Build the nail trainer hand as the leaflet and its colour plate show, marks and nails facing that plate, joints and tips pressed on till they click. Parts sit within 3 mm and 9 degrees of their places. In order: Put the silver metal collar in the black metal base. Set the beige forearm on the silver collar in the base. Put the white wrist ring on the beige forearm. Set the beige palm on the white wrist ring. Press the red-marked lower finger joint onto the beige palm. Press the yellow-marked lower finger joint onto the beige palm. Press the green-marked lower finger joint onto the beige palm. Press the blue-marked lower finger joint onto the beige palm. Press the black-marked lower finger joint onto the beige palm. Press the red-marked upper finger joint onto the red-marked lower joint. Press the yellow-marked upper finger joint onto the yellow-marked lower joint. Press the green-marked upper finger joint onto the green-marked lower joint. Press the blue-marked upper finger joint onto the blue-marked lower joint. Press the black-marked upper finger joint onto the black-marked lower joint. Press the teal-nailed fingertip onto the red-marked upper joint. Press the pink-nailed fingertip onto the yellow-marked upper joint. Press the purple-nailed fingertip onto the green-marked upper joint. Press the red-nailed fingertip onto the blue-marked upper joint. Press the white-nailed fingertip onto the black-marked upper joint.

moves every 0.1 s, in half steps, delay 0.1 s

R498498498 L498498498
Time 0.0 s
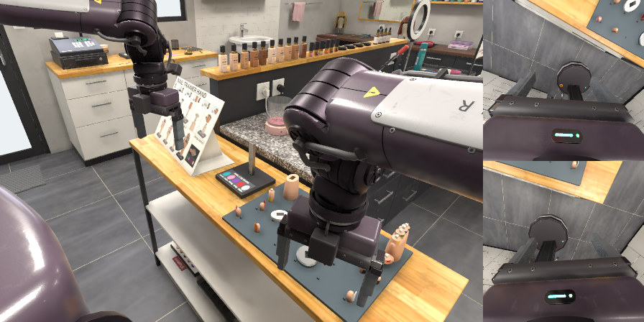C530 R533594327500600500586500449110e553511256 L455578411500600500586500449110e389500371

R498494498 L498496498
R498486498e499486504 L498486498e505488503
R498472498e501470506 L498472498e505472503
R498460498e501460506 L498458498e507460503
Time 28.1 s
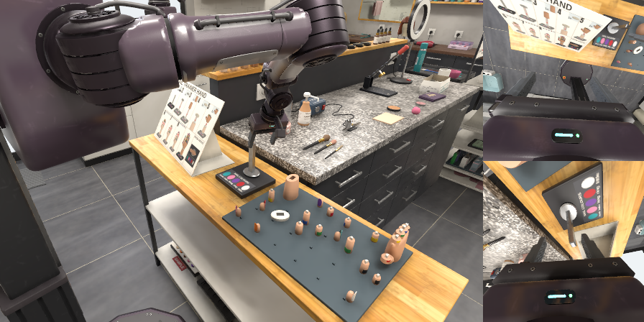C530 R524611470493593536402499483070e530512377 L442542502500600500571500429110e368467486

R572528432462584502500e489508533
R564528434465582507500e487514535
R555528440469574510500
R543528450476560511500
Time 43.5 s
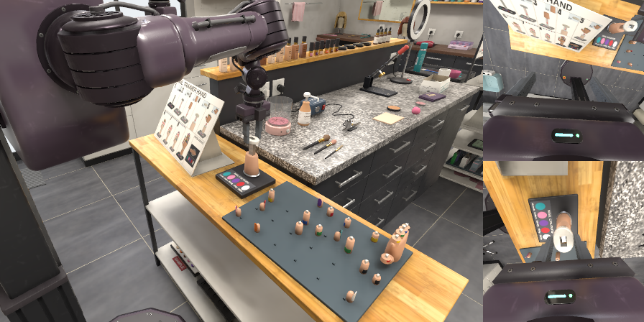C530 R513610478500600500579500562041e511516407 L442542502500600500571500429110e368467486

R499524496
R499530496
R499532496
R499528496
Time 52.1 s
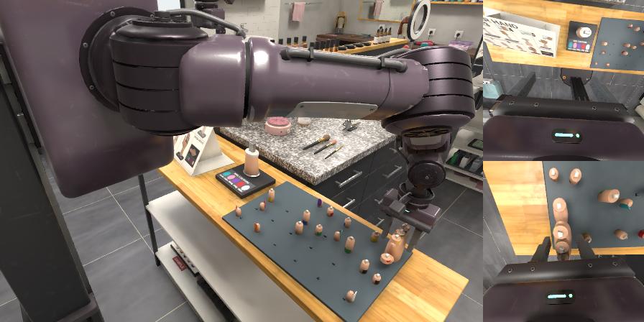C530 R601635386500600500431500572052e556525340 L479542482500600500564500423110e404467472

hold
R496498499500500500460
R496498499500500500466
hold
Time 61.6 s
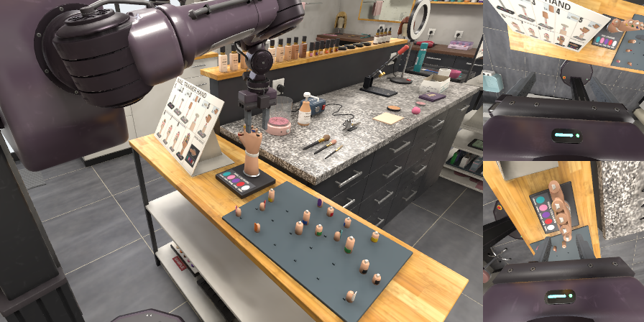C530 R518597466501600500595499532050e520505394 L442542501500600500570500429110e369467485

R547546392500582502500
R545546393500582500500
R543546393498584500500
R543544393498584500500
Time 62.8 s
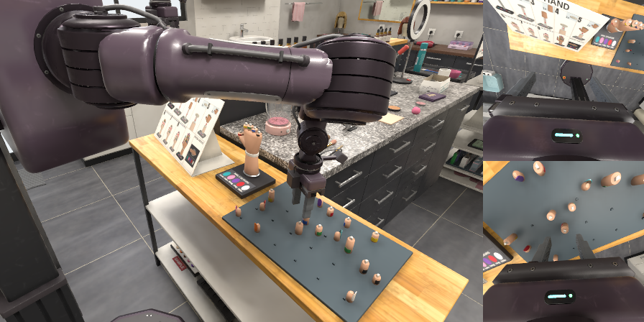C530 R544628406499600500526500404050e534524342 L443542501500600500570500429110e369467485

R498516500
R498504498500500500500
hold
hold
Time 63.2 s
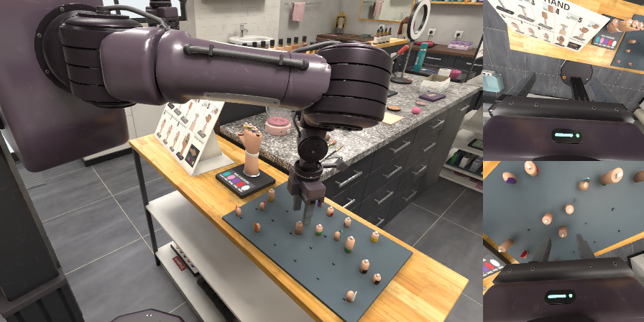C530 R544631406500600500526500403050e533525342 L443542501500600500570500429110e369467485

hold
hold
R496498503
R495498505
hold
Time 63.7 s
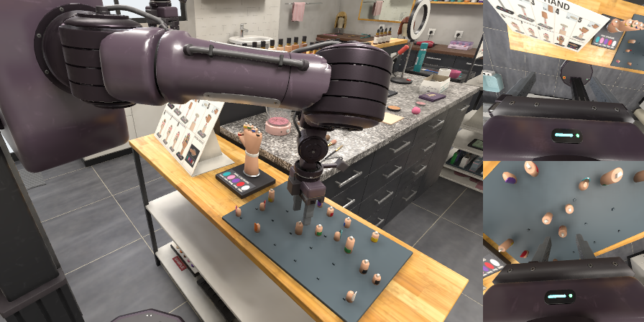C530 R544631407500600500526500403050e534525343 L443542501500600500570500429110e369467485

R498498500
hold
hold
R498520498500500500482
R498542498
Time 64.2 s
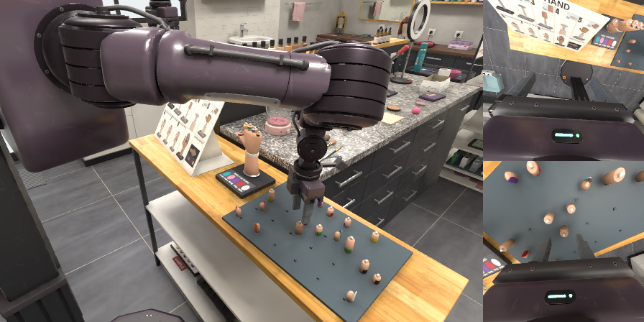C530 R544631407500600500526500403050e534525344 L443542501500600500570500429110e369467485

R497550496
R498546498
R498536498
R498524498
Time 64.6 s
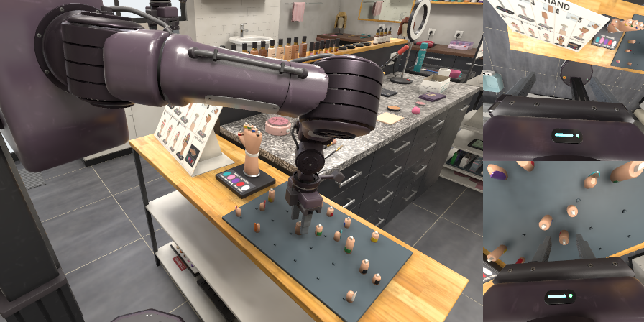C530 R544642407499600500526500403036e533530347 L443542501500600500570500429110e369467485

R500512498
hold
hold
hold
R498498498500498500469
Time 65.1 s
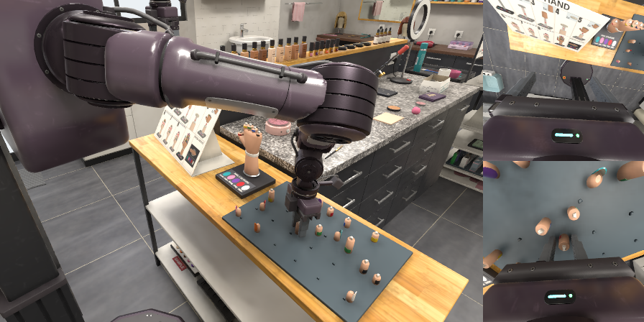C530 R544644407500600500526500403032e533531347 L443542501500600500570500429110e369467485

hold
hold
hold
hold
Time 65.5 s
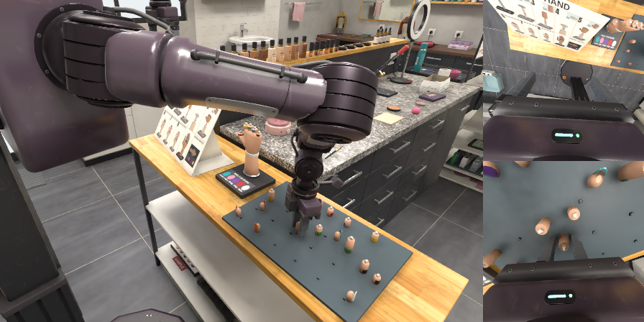C530 R544644407500600500527500404023e533531347 L443542501500600500570500429110e369467485

hold
hold
hold
R498478500
R498444500
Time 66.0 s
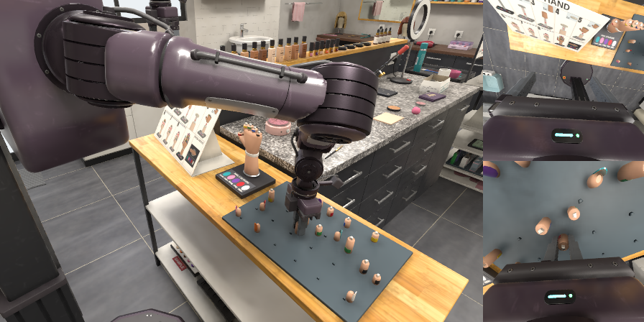C530 R544644407500600500527500404019e533531347 L443542501500600500570500429110e369467485

R493414514500492498500e504460491
R480396533500478500500e507454513
R467398558498460500500 Le507498503
R456416583498444500500e505468571
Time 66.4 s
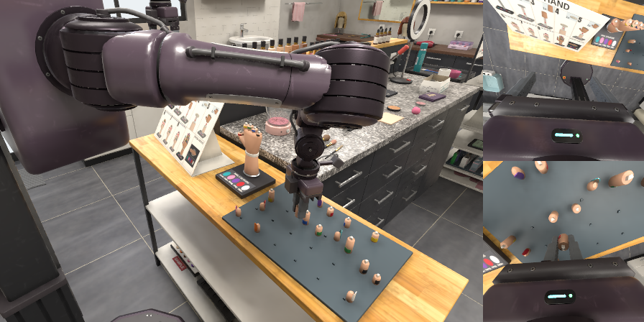C530 R542625412500600501538500407019e534521348 L443542501500600500570500429110e369467485

R449430600500434500500e496478589
R446438601500432500500e491462596
R448434601500432500500e481444604
R449434599500432500500e472442600
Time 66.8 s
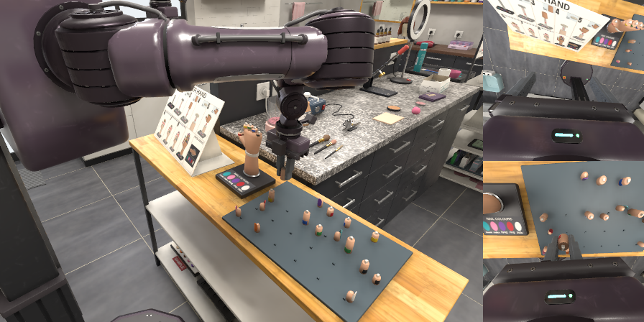C530 R531610434500600500577500437019e532512367 L443543501500600500570500429110e369467485

R449432599500432500500e460444602
R449434597500432500500e451448598
R449438599500432500500e442458596
R449442600502432500500e434468595
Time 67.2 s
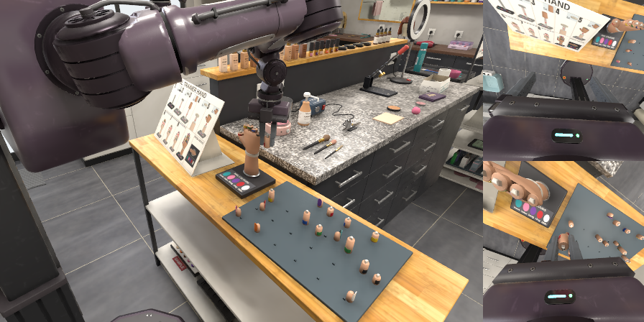C530 R520595456500600500599500484019e522500388 L442542501500600500570500429110e369467485

R446452603502430500500e422478596
R444466606500428500500e406490599
R449484599500432500500e400508597
R456500585502440500500
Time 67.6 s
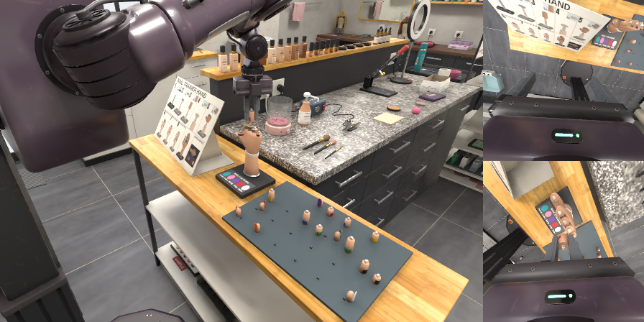C530 R509586479500600499593500537019e503497409 L442542501500600500570500429110e369467485

R469514558502456500500
R485524528502476500500
R495522507
R502512498502498502500
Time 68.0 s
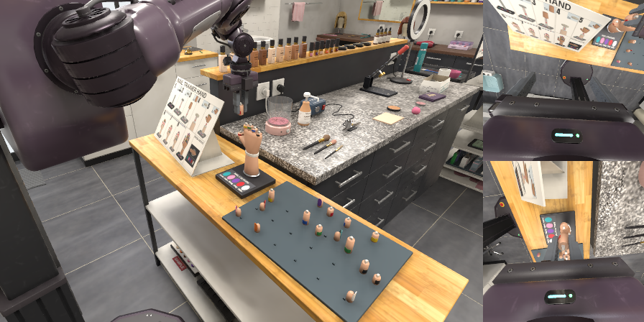C530 R503590491500600499579500561019e493503417 L442542502500600500570500429110e369467485

hold
R499498494500500500500
hold
hold
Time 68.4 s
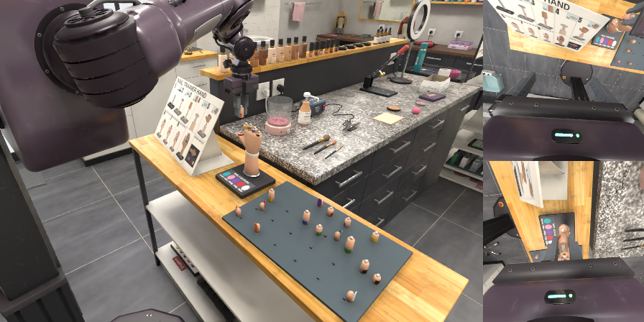C530 R503591491500600500579500562019e493503417 L443542501500600500570500429110e369467485

hold
hold
R502500489
R501500487
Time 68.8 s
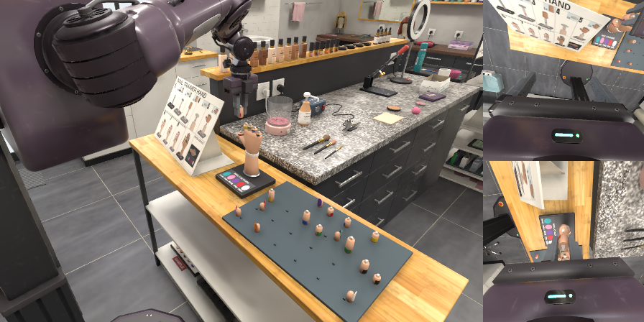C530 R503591491500600500579500562019e494503417 L442542501500600500570500429110e369467485

hold
hold
hold
R499520494
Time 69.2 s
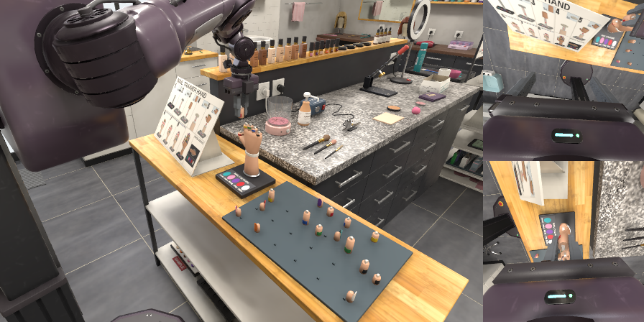C530 R503591491500600500579500561019e494502416 L442542501500600500570500429110e369467485

R501540494
R501546494
R501538496
R499530494
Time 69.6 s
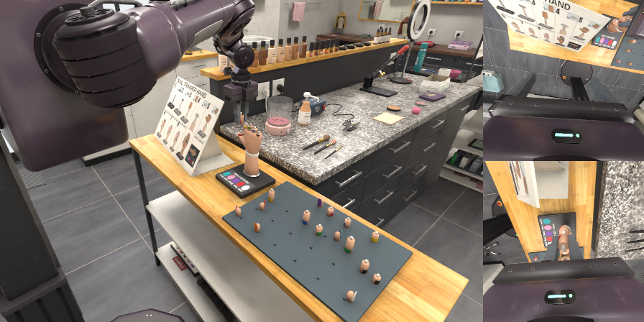C530 R503599490500600500579500561019e495508417 L442542501500600500570500429110e369467485

R499522494
R499518494500500498500
R499512496
R499508496
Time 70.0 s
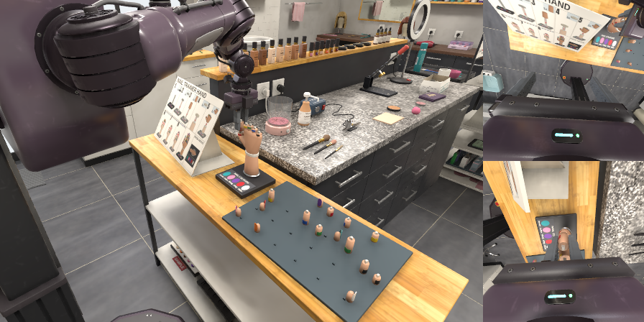C530 R503604491501600500579500562019e494511418 L442542501500600500570500429110e369467485

hold
hold
R501508494498500498500
R499514494
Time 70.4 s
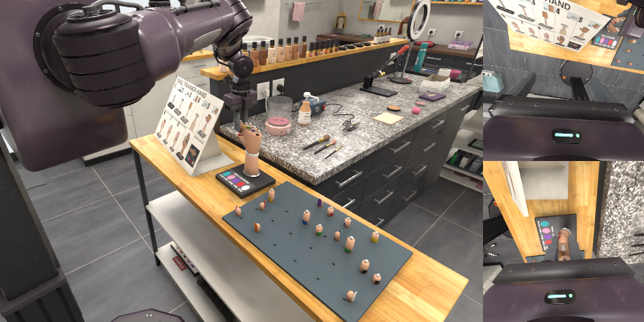C530 R503604491501600500579500561019e493511419 L442542501500600500570500429110e369467485

R499516494498500498500
R499518494
R499518494
hold
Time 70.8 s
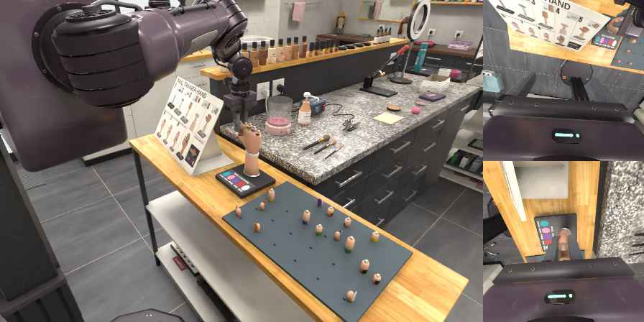C530 R503606491502600498579500561019e491513420 L442542501500600500570500429110e369467485

hold
R500504492500500502512
R500498492503500504500
R500496492
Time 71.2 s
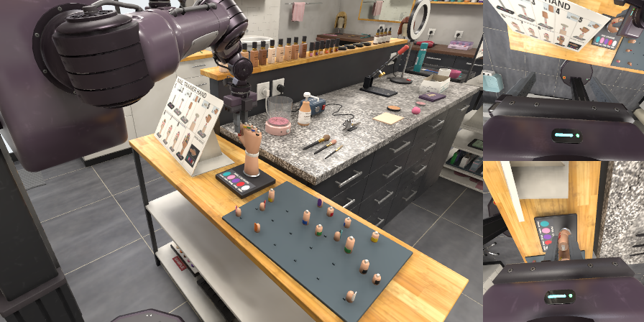C530 R503606491501600499579500561019e493512419 L442543502500600500570500429110e369467485

R500496492502500502500
hold
R499492494
R501462494
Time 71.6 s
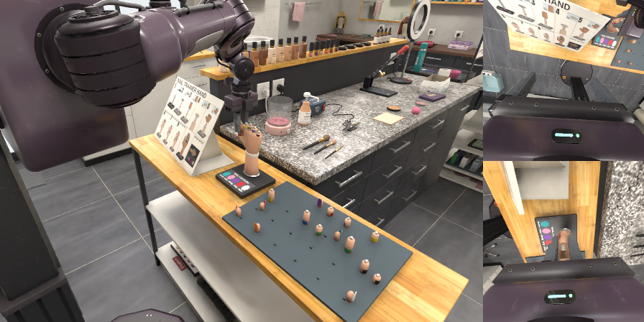C530 R503605490500600500579500561031e495511418 L442542501500600500570500429110e369467485

R503432487
R519426455500498500500
R539440420
R554470395500498500500
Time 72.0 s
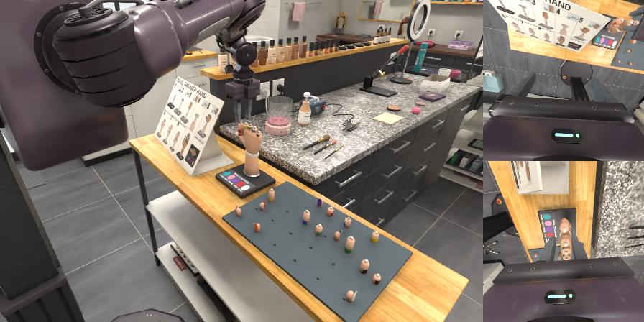C530 R508591482501600500578500562031e505500409 L442542502500600500570500429110e369467485

R559502383500496500500e581476409
R559524383e567486412
R556536386498496500500
R550550396
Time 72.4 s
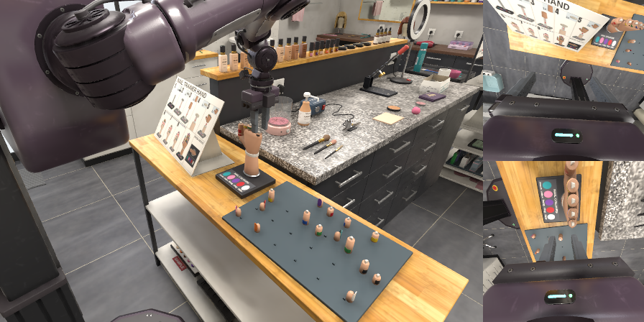C530 R521595457501600500577499564031e521496388 L443542501500600500570500429110e369467485

R545566405500498500500
R531592434e531558465
R517610464e519574494
R505606485
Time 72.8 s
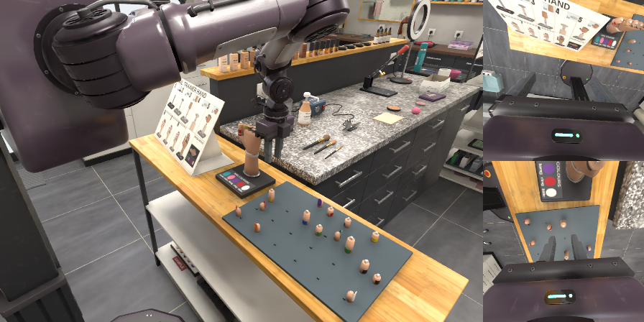C530 R528615443500600500576500565031e529507378 L443542501500600500570500429110e369467485

R499588496500500500500
R498564498
R498540498
R498518498
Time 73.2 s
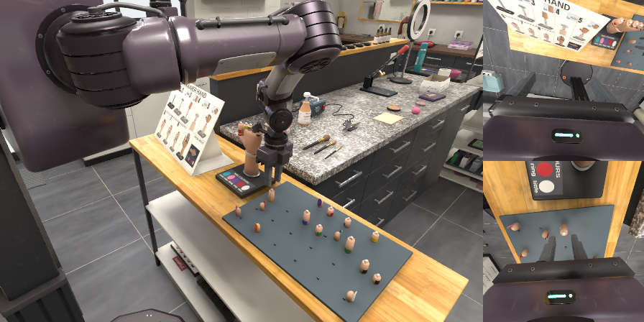C530 R528630443500600500576500565031e528516381 L443542501500600500570500429110e369467485

hold
hold
hold
hold
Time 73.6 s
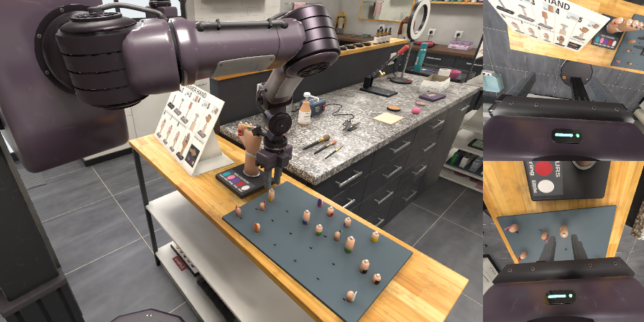C530 R528631442500600500576500565031e528517382 L443542501500600500570500429110e369467485

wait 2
R498498500
hold
R498498500
hold
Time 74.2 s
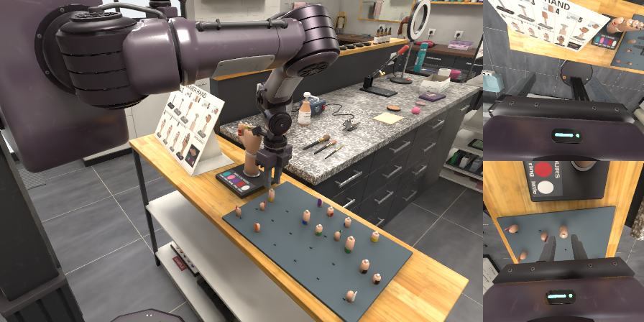C530 R528631443500600500576500565031e528517382 L443542501500600500570500429110e369467485

hold
R500522498500498500500
R500542498
R499550496e494546511
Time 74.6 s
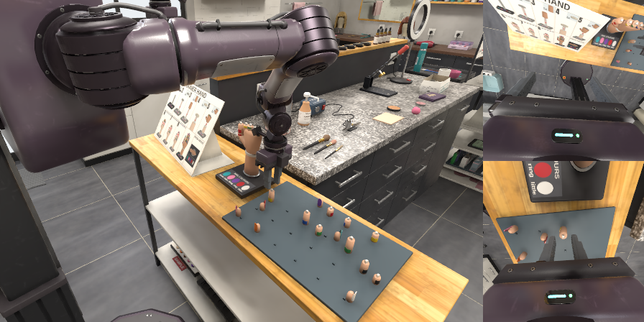C530 R528634443500600500575500566031e528520383 L442542501500600500570500429110e369467485

R500544498e494544509
R497536496
R498524498
R499512496
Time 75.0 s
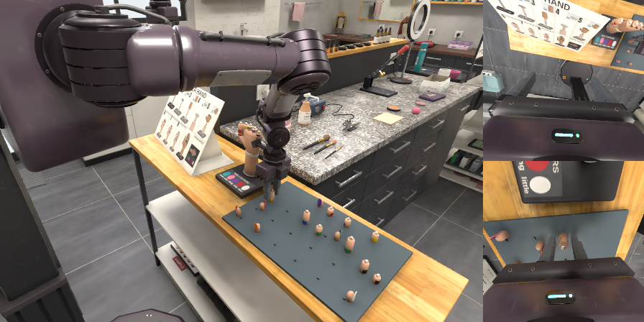C530 R528643443500600500575500566031e527527384 L443542501500600500570500429110e369467485

R500502498
hold
hold
R500498498500500500469
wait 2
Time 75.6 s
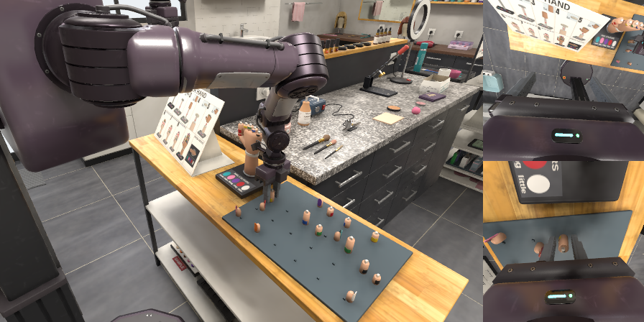C530 R528644443500600500575500566031e526527385 L443542501500600500570500429110e369467485

hold
hold
hold
R500480498
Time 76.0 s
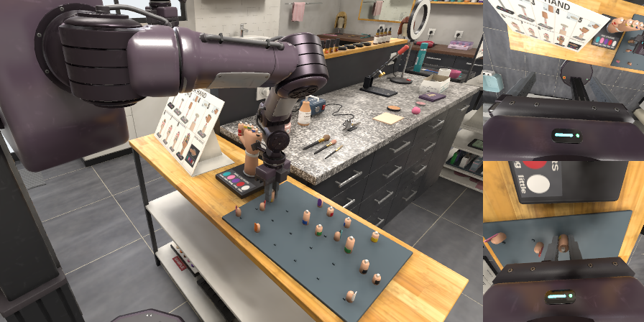C530 R528644443500600500575500566018e526527385 L443542501500600500570500429110e369467485

R500448498
R500414498
R497390496
R495380503e503434487
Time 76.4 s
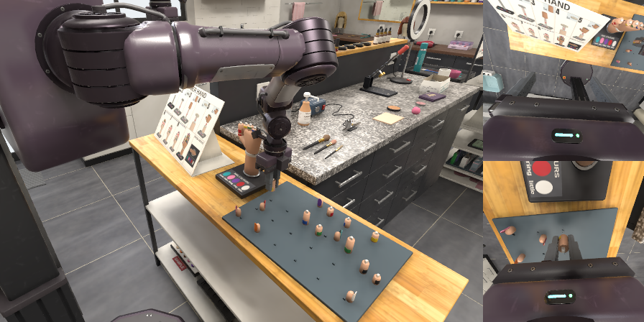C530 R528627443500600500575499566018e529518379 L443542501500600500570500429110e369467485

R491380516e494434501
R480388539498502500500e484446522
R466404564e471460549
R458418582500504500500e459468570
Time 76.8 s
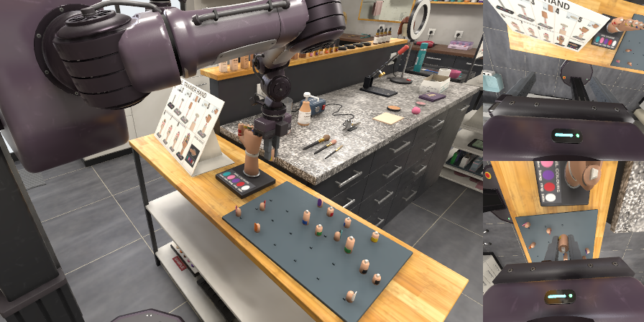C530 R524603452500600500576500565018e526505383 L443542501500600500570500429110e369467485

R453428589500504500500
R453432589500504500500e438472583
R453434587500504500500e425468583
R458440580502504500500e424478575
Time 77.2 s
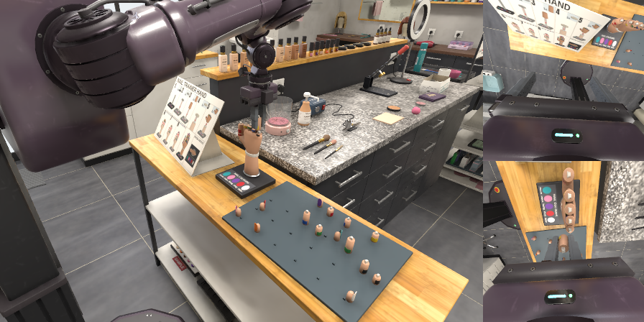C530 R514588472500600499578500563018e513498400 L442542501500600500570500429110e369467485

R465452567502504500500e426484565
R475474548e437496552
R487502527e460508535
R494516509e482516520
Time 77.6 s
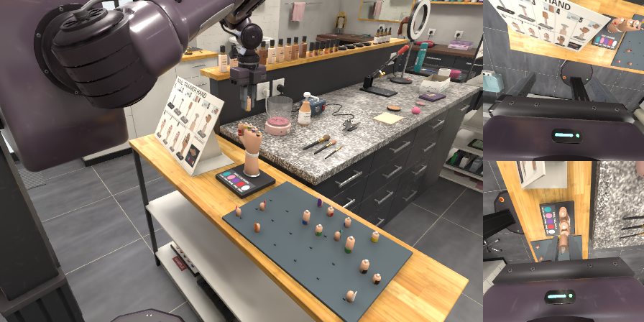C530 R508582484500600500579500561018e501496410 L442542501500600500570500429110e369467485

hold
hold
hold
hold
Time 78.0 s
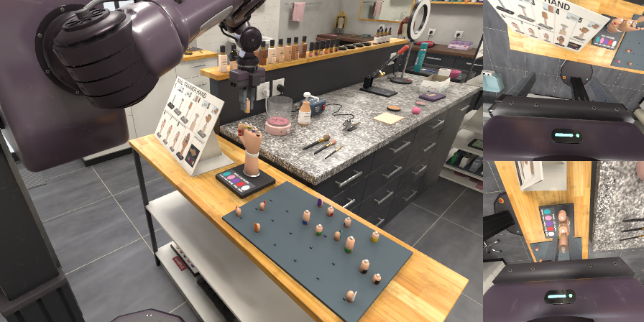C530 R508584485500600500579500561018e501497410 L443542501500600500570500429110e369467485

hold
hold
R501500494
hold
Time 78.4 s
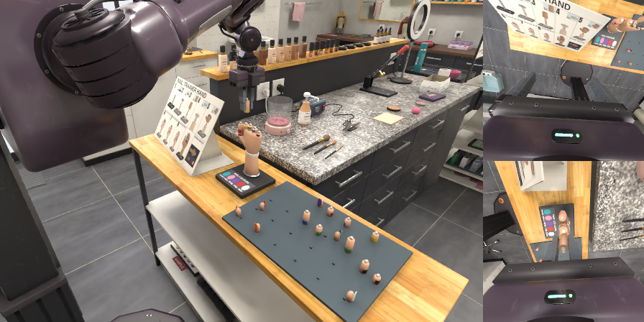C530 R508584485500600500579500561018e501497410 L442542501500600500570500429110e369467485

hold
R499500494
hold
R499502496
R499514496
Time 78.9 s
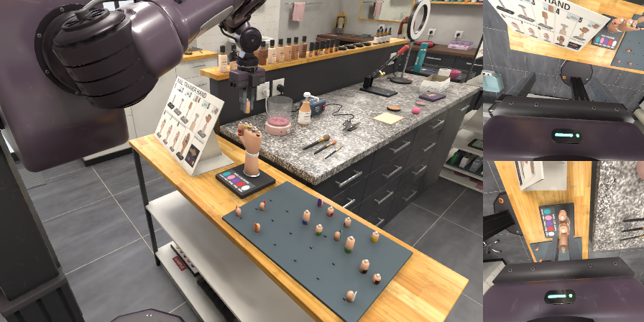C530 R508584484500600500579500561018e501497410 L442542501500600500570500429110e369467485

R499528496
R499530496
R499528496
R499522496
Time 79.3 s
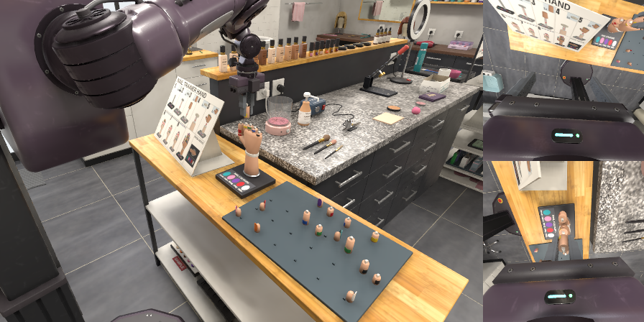C530 R508590485500600500579500561018e502501411 L442542501500600500570500429110e369467485

R499516494
R499514494
R499512496
R499508496
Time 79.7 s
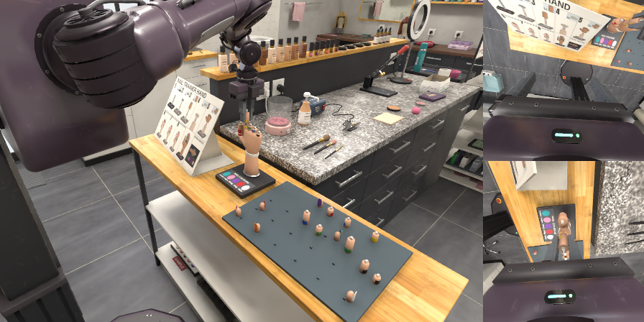C530 R508593485500600500579500561018e502502411 L442542501500600500570500429110e369467485

hold
hold
R501510494
R501514494
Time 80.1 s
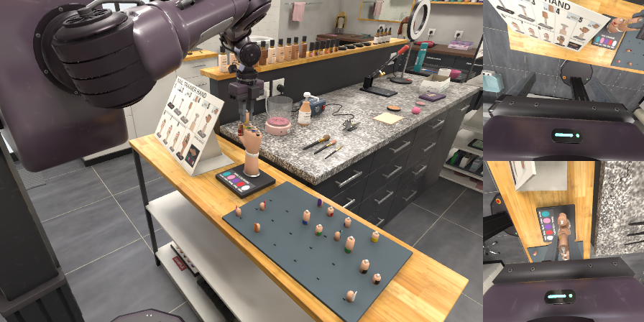C530 R508594485500600501579499561018e502503412 L442542501500600500570500429110e369467485

R500518492
R500520492
R500520492
hold
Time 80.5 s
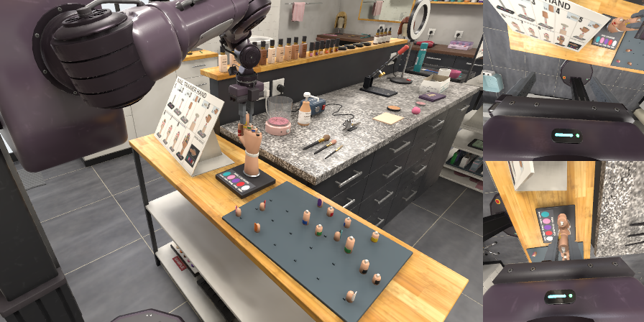C530 R508595485500600501579499561018e502504412 L442542501500600500570500429110e369467485

hold
R500506492498500500513
R500502492
R501500494
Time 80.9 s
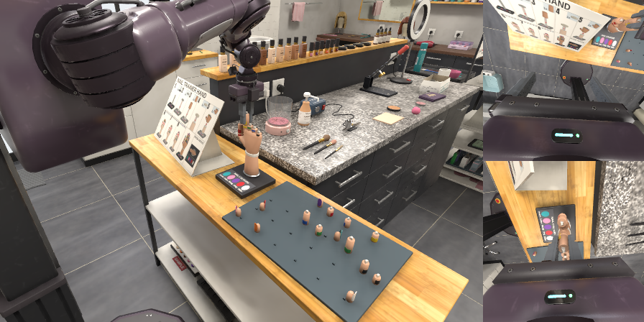C530 R508595485500600500579500561018e502504412 L442543501500600500570500429110e369467485

hold
hold
R499496494
R497464496
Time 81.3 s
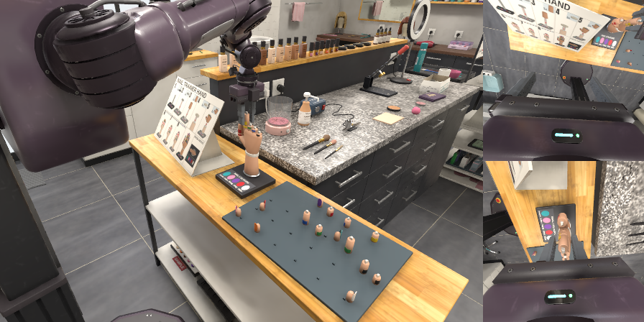C530 R508595484500600500579500561031e502503412 L443542501500600500570500429110e369467485

R502436491
R520434467
R536450439
R554488417e556476437
